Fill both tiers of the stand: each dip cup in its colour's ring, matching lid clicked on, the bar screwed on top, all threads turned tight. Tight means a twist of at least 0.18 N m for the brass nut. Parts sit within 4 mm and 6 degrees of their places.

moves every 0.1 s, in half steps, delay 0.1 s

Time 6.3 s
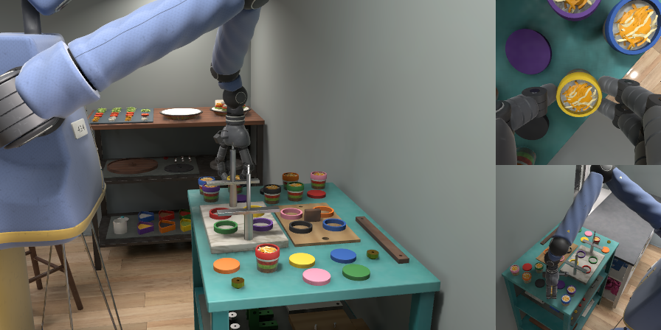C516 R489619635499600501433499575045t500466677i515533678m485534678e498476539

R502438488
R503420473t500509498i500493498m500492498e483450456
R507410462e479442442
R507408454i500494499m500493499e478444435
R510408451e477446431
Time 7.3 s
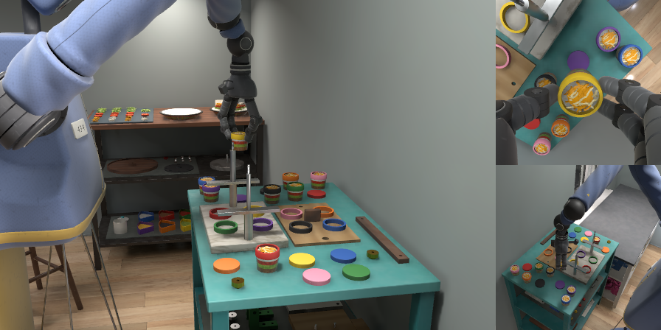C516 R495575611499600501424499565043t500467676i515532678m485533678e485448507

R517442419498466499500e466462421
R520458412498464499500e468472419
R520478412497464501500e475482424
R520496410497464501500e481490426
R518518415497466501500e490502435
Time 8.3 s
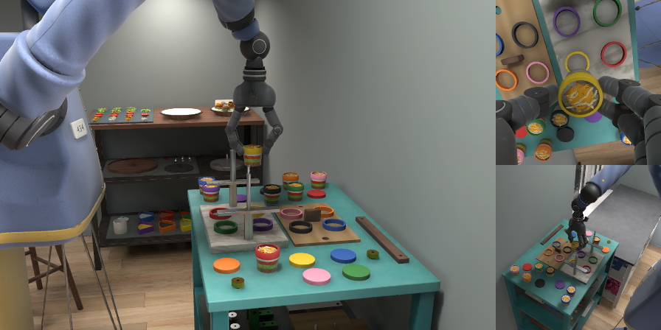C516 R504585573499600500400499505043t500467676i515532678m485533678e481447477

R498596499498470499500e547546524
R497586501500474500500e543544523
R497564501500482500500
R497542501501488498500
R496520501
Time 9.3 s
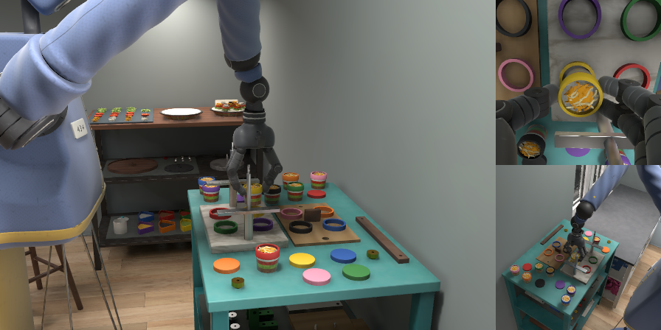C516 R504607572499600499401499483043t500467676i515532678m485533678e491457483

R501520503506500502500
R501526503506500502500
R501524504
R499520504e510514501
R497514503
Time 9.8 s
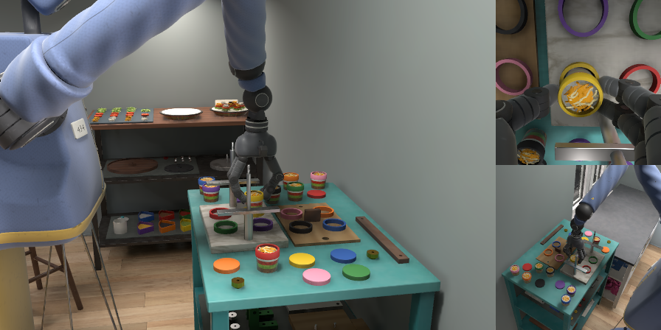C516 R505613573498600503402498483043t500467676i515532678m485533678e495463482

hold
R498500499
hold
hold
R497498501t500506499i500495499m500494499
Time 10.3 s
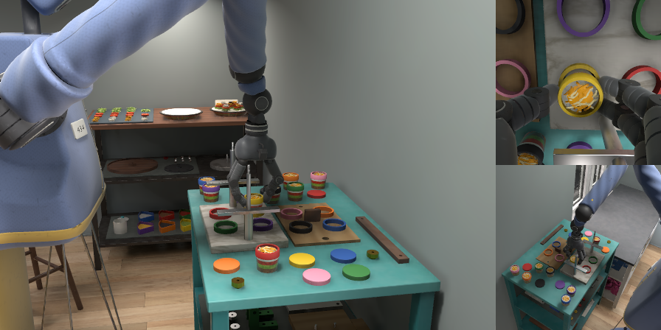C516 R504614573498600502401498483043t500467676i515532678m485533678e495463482

R497496503t500502500i500498500m500498500
Rt500499500i500501500m500501500
Rt500498500i500502500m500502500
Rt500497500i500504500m500503500
Rt500496500i500504500m500504500
Rt500494500i500506500m500506500
Rm500504500
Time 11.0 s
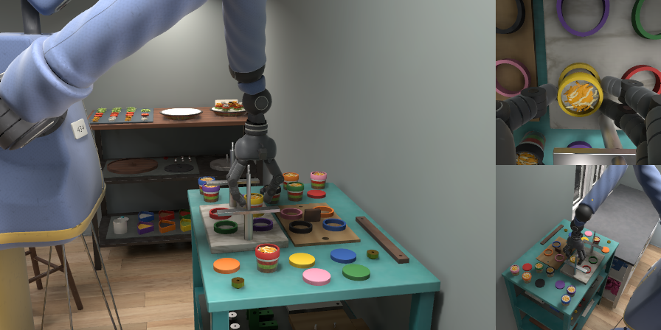C516 R504614573498600502401498483054t500462677i515537678m485538678e495463482

hold
R497494501t500496500i500503500m500503500
R497478501i500503500
R495460502m500502500
R482436509e472464488
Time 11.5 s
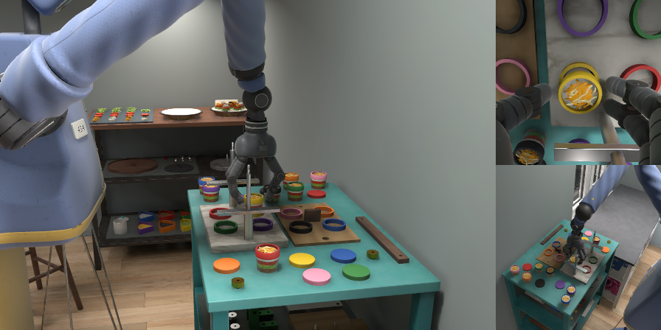C516 R504610573498600503401498483063t500456677i515542678m485542678e493461481

R468416514e461450491
R455406521e456446493
R447408524500498500500e455448495
R447408526e453450497
R447408526498498499500e452452498
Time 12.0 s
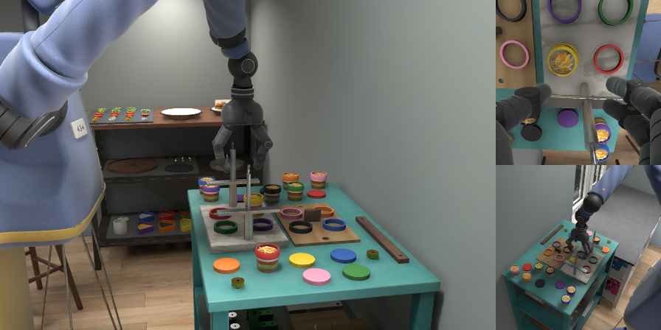C516 R493586578499600503402499482064t500456677i515542678m485542678e480446479

R444408527e451454500
R442414533499498502500e454456503
R440436545499498502500
R443466557
R459518564498498499500
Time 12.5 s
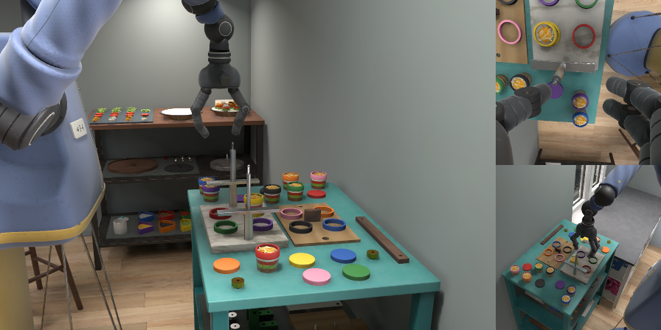C516 R478568588499600502402500481064t500456677i515542678m485542678e470435484

R476564566e541526584
R485588563500498500500e551540587
R489590557e550548583
R488592555502498501500e549552584
R488592555500498500500
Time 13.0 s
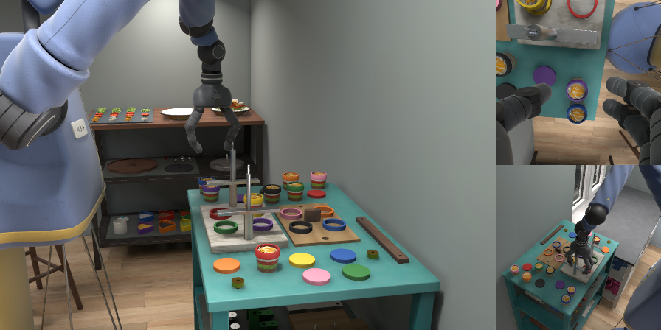C516 R474589604499600500402499479064t500456677i515542678m485542678e481444509

R491588552501498498500
R491584550
R493562538e524544555
R494542525e512528538
R494520511
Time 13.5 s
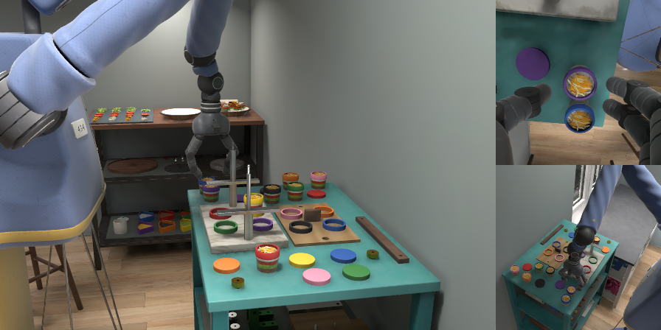C516 R472609615499600500402499478064t500456677i515542678m485542678e489456527

hold
hold
R499496502500498500500
hold
hold
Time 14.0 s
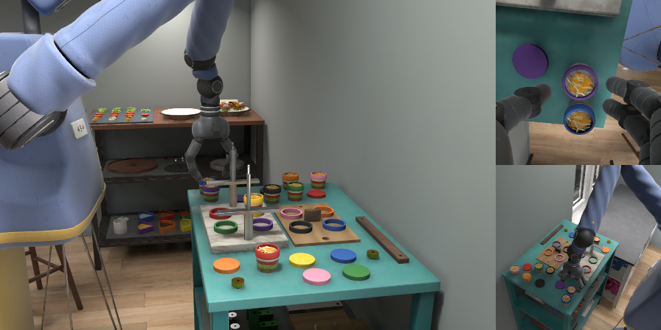C516 R472609615499600501403499477064t500456677i515542678m485542678e489457528

R496514501
R496530499
R496540499
R497538501t500504500i500496500m500496500
R497530501t500505500i500495500m500495500
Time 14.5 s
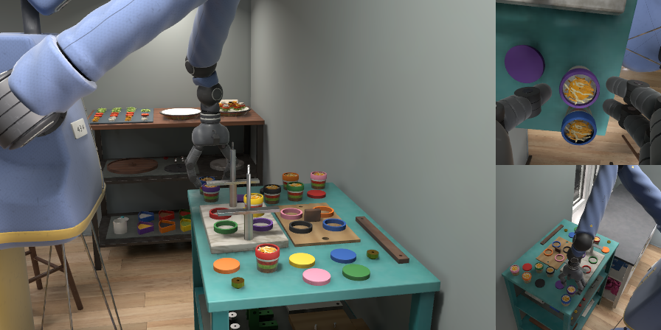C516 R471617615499600501403499478063t500457677i515542678m485542678e492462530

R497520501t500505500m500495500
R496510501t500505500i500495500m500495500
R497502501t500505500i500495500m500495500
Rt500505500i500495500m500495500
Rt500505500i500495500m500495500
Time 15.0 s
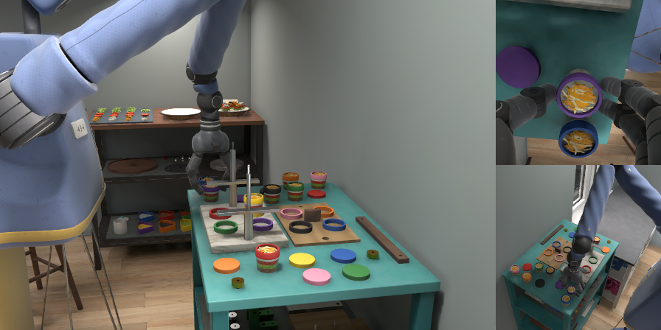C516 R471620615499600501403499478048t500464677i515534678m485534678e494464532

Rt500501500i500495500m500495500
Rt500502499i500499499m500498499
R497496501t500506498i500497499m500496499
R497480501t500510497i500495498m500495498e492486493
R496458499t500510498i500494499m500494499e485470482
R494432487500502500500m500493498e477456461
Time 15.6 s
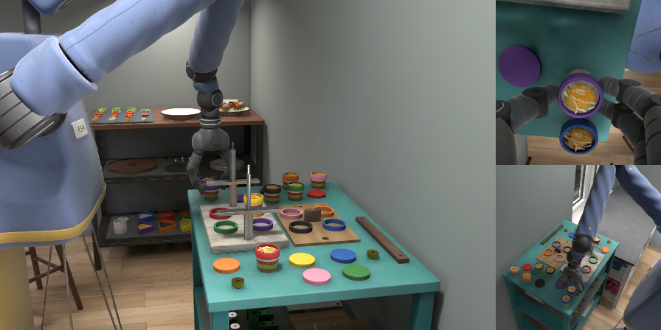C516 R471616615499600501403500478044t500466676i515533678m485532678e492461530

R493412477i500494499e471446442
R493400466e466440427
R491396459e461440421
R490398454e458442418
R493402453e457448416
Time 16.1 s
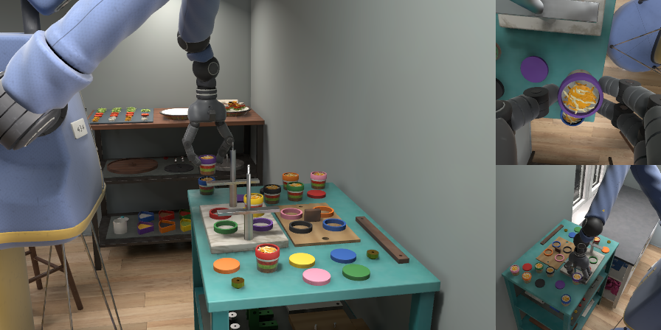C516 R470591605500600501402500478043t500467676i515533678m485532678e481445511

R497406446498502499500e456454411
R507414437e456462405
R519432424e463474399
R533454414e471486399
R545484412497502501500e487502407
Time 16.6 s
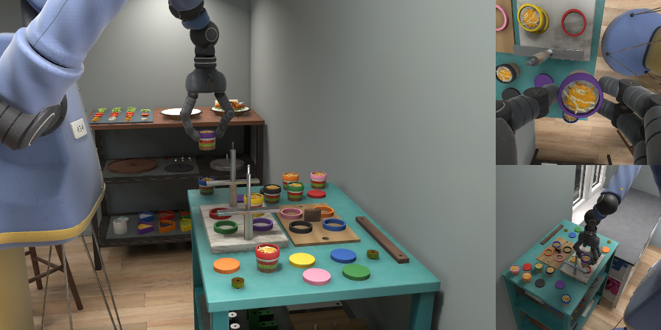C516 R474571586500600501402501479043t500467676i515533678m485532678e470435484

R554510415497502501500e500516420
R559534421e514528435
R560550430e522534448
R559562440498502499500e530540462
R559570446e537546472
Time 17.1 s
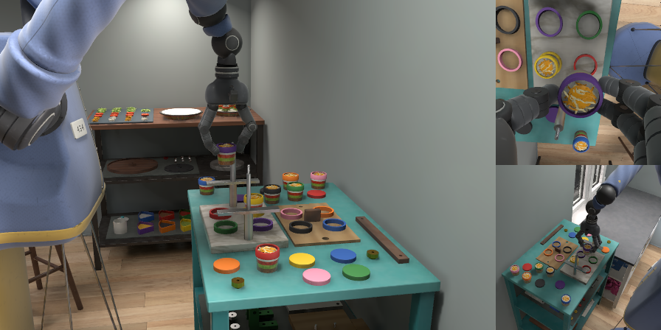C516 R490581565499600501402499480043t500467676i515533678m485532678e474443467

R557574452e539548477
R556578454e541552480
R553576457e538552481
R550570460e544566471
R538554469499502497500e546574465
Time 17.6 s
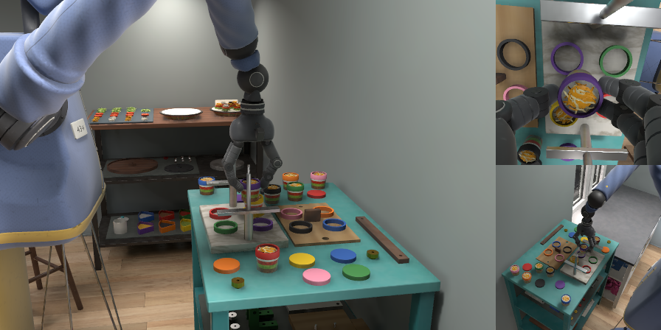C516 R505601552499600500402499481043t500467676i515533678m485532678e485457460

R524536481e532556473
R511516493
R502502501
hold
hold
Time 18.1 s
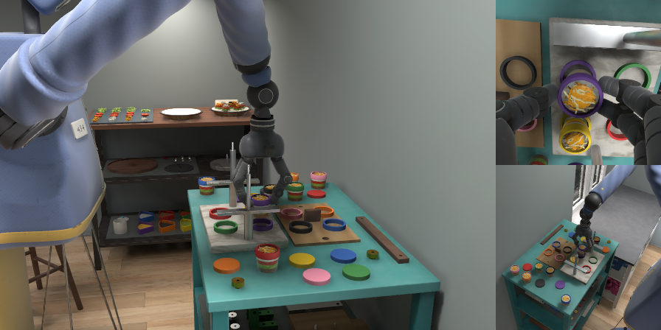C516 R509606549500600500402500482043t500467676i515533678m485532678e488464457

R500510500498500499500
R502522501
R501526503
R499524504
R497520503
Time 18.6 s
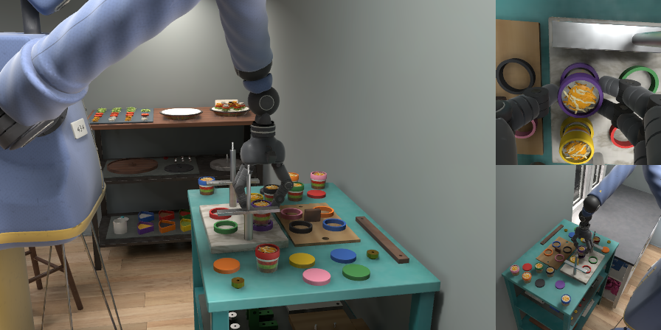C516 R509612549500600499402499482043t500467676i515533678m485532678e492467459

R497514501
hold
hold
R497498503
hold
hold
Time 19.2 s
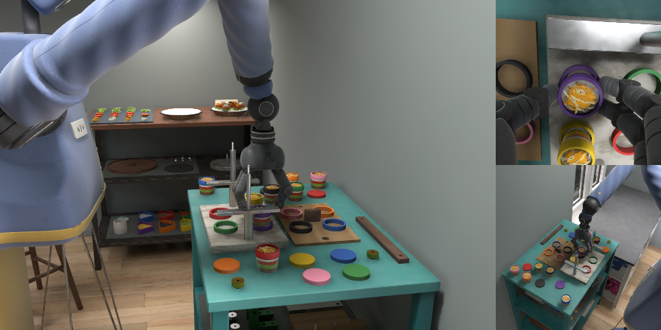C516 R509614549500600499402500482043t500467676i515533678m485532678e493469459

hold
Rt500504499i500497499m500497499
R499496502t500499500i500499500m500499500
Rt500498500i500502500m500501500
R497496501t500497500i500503500m500503500
Rt500497500i500504500m500504500
Rt500494500i500506500m500507500
Rm500505500
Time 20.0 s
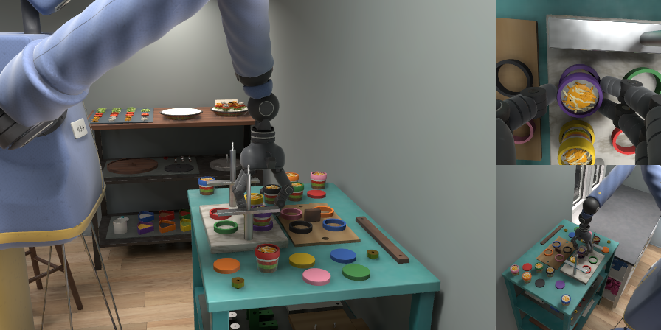C516 R509614549500600499402500482051t500462676i515536678m485536678e493469459

hold
R497494501t500497500i500503500m500504500
R497480501i500503500m500503500
R496460501500498500500t500498500e480478495
R487434494500496500500e463460483
